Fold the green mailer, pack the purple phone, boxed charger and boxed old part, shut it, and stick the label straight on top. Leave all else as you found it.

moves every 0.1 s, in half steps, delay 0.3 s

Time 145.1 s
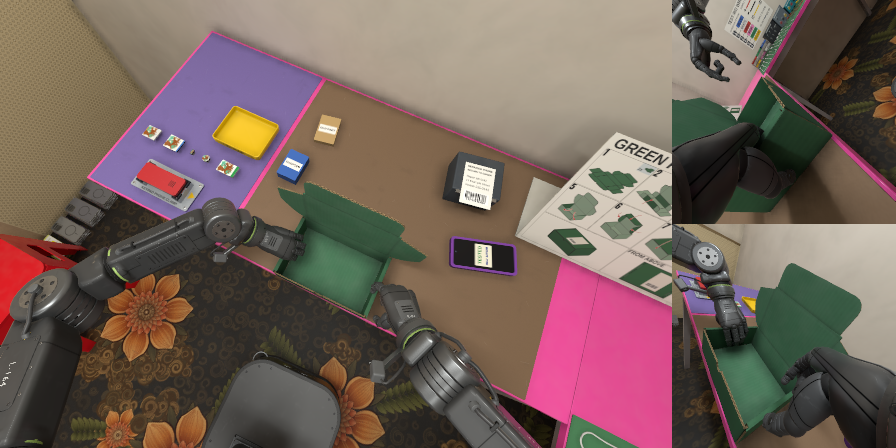C571 R519651262474597505492493599025t512513605i513566605m505536562r491533555l482533550e575591174 L472682296519596519411509544004t513464603i519448605m504447605r490446601l477446592e383635260

R553494455503486482500 L511500520
R536496471501490488500 L509502519
R517496484
hold
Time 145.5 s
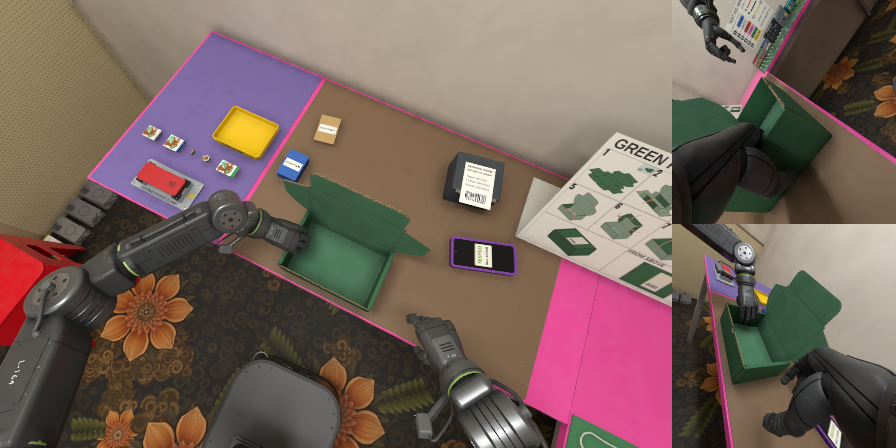C571 R536649249491599508476490597025t512513605i513566605m505536562r491533555l482533550e578594155 L475682300519596519411509545004t513464603i519448605m504447605r490446601l477446592e388636261

hold
hold
R498500499
hold
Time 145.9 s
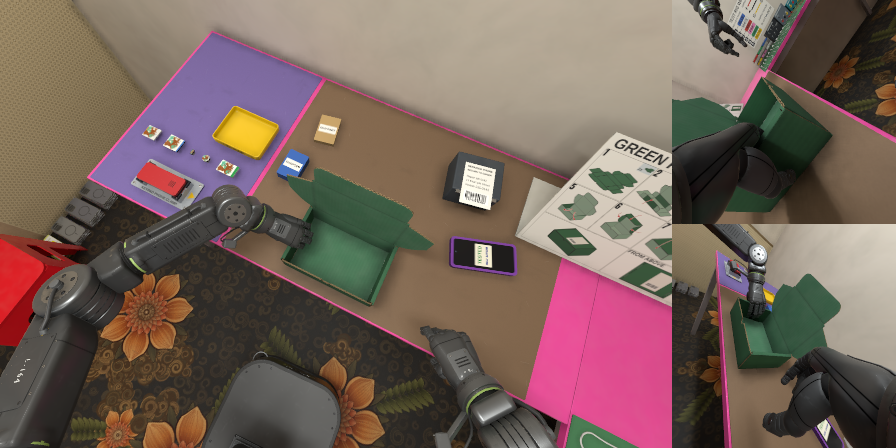C571 R543648244497600508470491595025t512513605i513566605m505536562r491533555l482533550e578595149 L477682303519596519411509545004t513464603i519448605m504447605r490446601l477446592e391635262

R498500499
R498500501
hold
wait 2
B502500500
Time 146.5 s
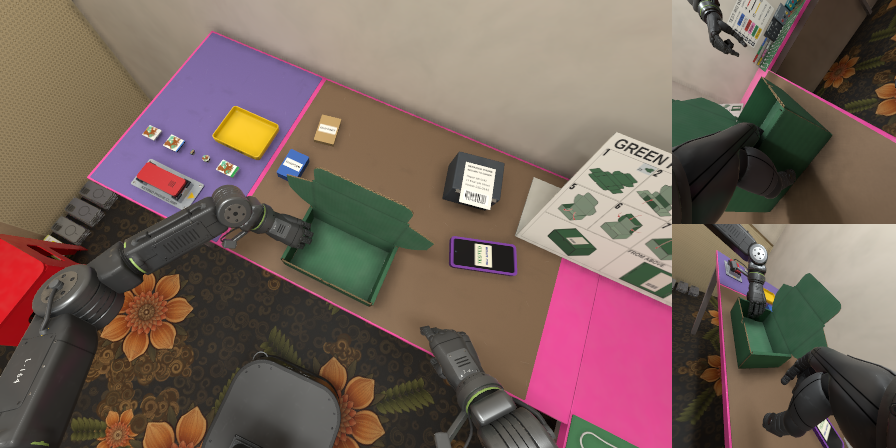C571 R543648244497600508470491595025t512513605i513566605m505536562r491533555l482533550e578595149 L477682303519596519411509545004t513464603i519448605m504447605r490446601l477446592e391635262

B510501499
B520503497
L501502504500500500500 B530505495
B539505494
B546506494
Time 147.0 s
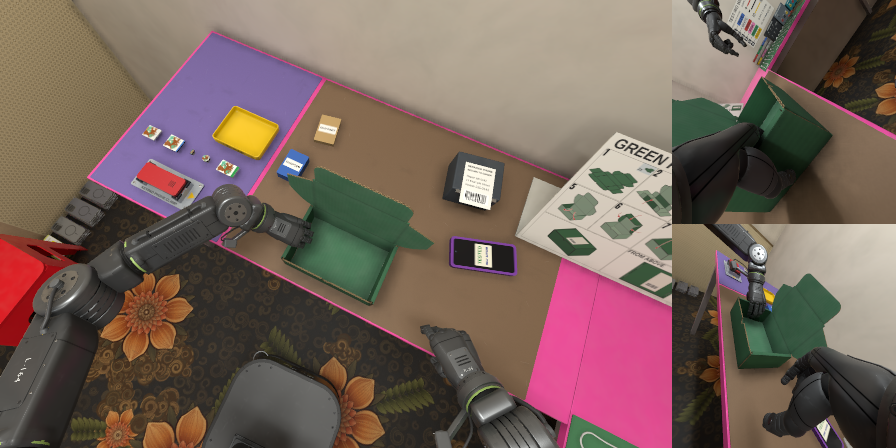C571 R543648245497600509470491595025t512513605i513566605m505536562r491533555l482533550e579595151 L477682304519596520411508545004t513464603i519448605m504447605r490446601l477446592e391636264

B550507493
B552507492
B553507492
B551507493
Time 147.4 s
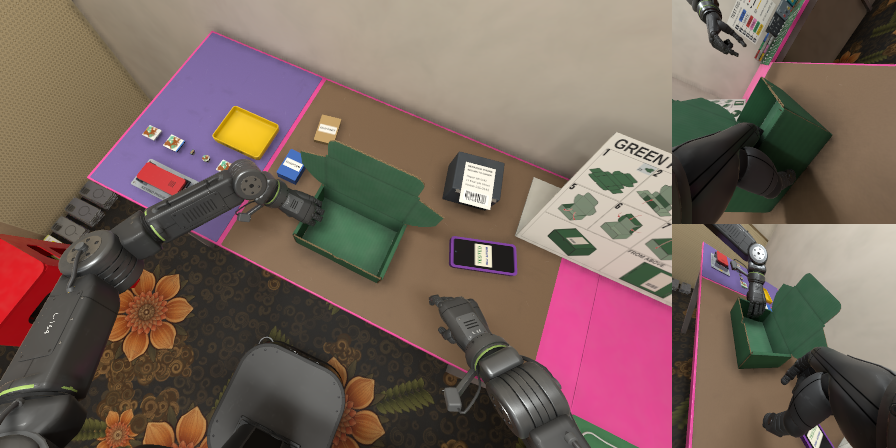C571 R548648257497600508472491596025t512513605i513566605m505536562r491533555l482533550e583595165 L483682317519596519412508547004t513464603i519448605m504447605r490446601l477446592e397635280

B546506494
B540505494
B532504495
B523503497
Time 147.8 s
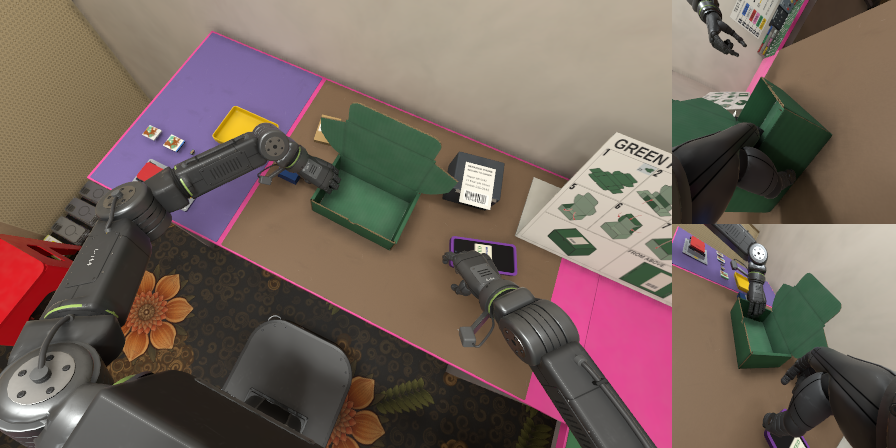C571 R557648280497600508474491596025t512513605i513566605m505536562r491533555l482533550e589595184 L494682341520596519413508549004t513464603i519448605m504447605r490446601l477446592e406635304

B512502499
hold
hold
hold
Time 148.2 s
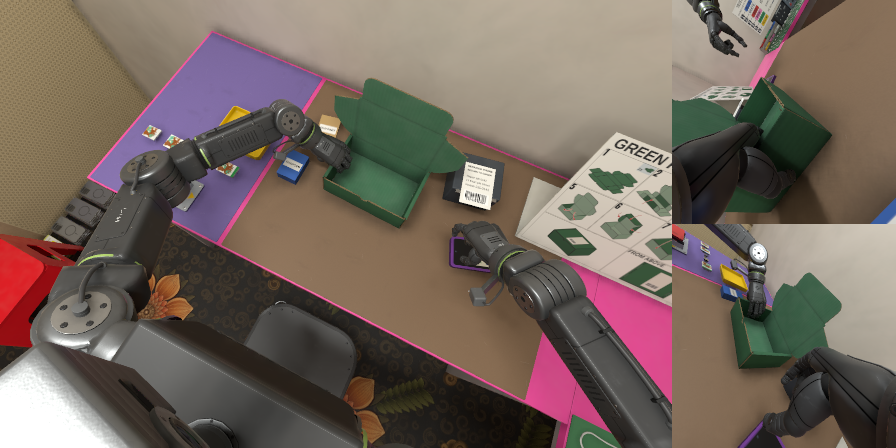C571 R563648292497600508476492597025t512513605i513566605m505536562r491533555l482533550e593595195 L500682354520596518414508550004t513464602i519448605m504447605r490446601l477446592e412635319

hold
hold
Rt500499500i500502500
Rt500488501i500514499m499503511r500500505l500500501 Lt502480490i498517493m500506498r500501500l501502500
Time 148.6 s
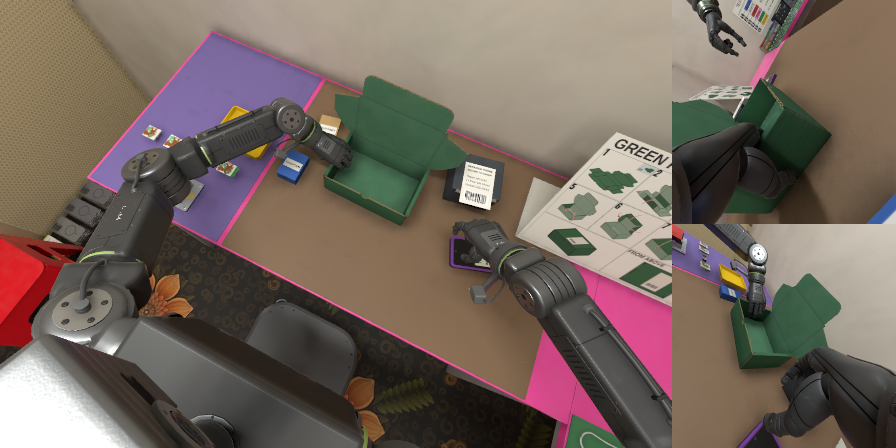C571 R563648292498600509476491597025t512513605i513566605m505536562r491533555l482533550e593595196 L500682355520596519414508550004t513464602i519448605m504447605r490446601l477447592e412635319

Rt498472496i502530493m498523529r499508525l501498511
Rt500465490i504537487m498555532r496540541l498517534
Rt500469485i505527488m499567517r498569529l494552533
Rt501480487i503517490m500550501r499568507l491572508
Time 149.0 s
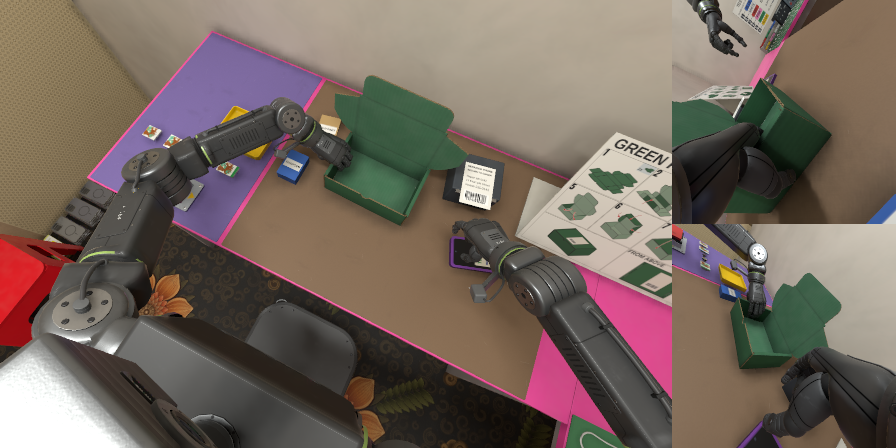C571 R563648293498600508476491597030t512511605i513569605m505537565r491533556l482533550e593595197 L500682355520596518414508550004t513464603i518448605m504447605r490446601l477447592e412635319

Rt501490492l494554490
Rm500510496l499523486
Rr500506497l501506494
R502500499t500506505i500494505m500496504r500495505l502495505 Lt501489495i500509497m500503498l500501500
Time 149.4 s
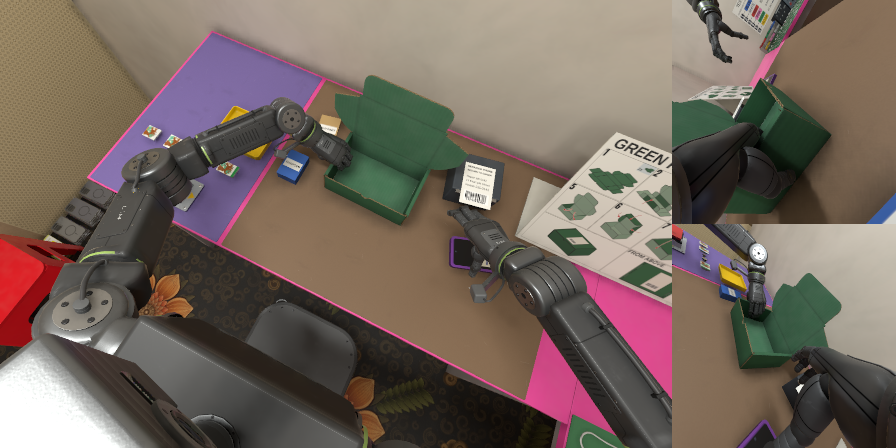C571 R563648293498600508476491597081t512476595i517604594m503594597r488582598l478563589e593595197 L500682355520596518414508550004t513464603i517448605m503448605r490446601l477447592e412635319

R506502500500504500500t500511509i500488509m500488509r500490509 Lt500499500i500501500m500501500l500499500
R513506499498506499500t500511508i500488509m500488509r500488509 L498498499t500501500i500499500m500499500r500499500
R516508501498508499500t500509506i500488508m500489508r500489507l500495504 Lt500501500i500498500m500498500r500498500l500498500
R521508500498508499500i500494503m500495503r500494504l500496503 L498496499t500502500i500498500m500498500r500497500l500497500
